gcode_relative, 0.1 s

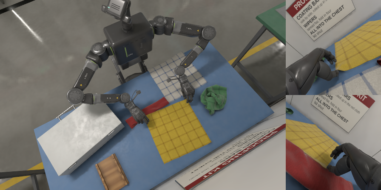R 497 -154 888, 40 16 -90, 89 18 43, 28, tips 15 25 124, 24 68 125, 7 68 125, -10 40 66, -21 39 60. L 505 188 884, 43 -7 -90, -90 0 -43, 28, tips 15 -25 125, 23 -68 126, 6 -68 125, -10 -41 66, -21 -40 59. Base. Camera 763 -231 2019, -36 12 -92, 46 89 -6

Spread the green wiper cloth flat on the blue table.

T1 G91 G1 X-2.8 Y-2.1 Z2.8 A0.0 B0.0 C0.0 S32.2
T1 M100 (thumb) -0.1 -2.7 0.0
T1 M100 (index) 0.0 2.9 0.0
T1 M100 (middle) 0.0 3.3 0.3
T2 G91 G1 X-2.8 Y2.2 Z1.4 A0.0 B0.0 C0.0 S30.5
T2 M100 (thumb) 0.0 1.3 -0.1
T2 M100 (index) 0.1 -2.0 0.1
T2 M100 (middle) 0.0 -1.9 0.0
